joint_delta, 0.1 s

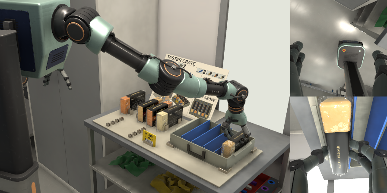R joints 12 57 42 63 -62 -109, 406 -740 108, 22 -8 -97, 39 92 1, 34, tips 0 -26 145, 12 25 146, -12 25 146. L joints 22 -4 88 -4 -110 90, 525 213 160, -1 1 -100, 0 -100 -1, 126, tips 0 75 145, 12 -74 147, -12 -74 147. Torso joints 904. Base. Camera -910 -841 843, 86 33 -40, 36 -93 1

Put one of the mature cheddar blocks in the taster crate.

R505495490495506494485t500526489i500480493m500480493 L499501500501500500500 B500500500
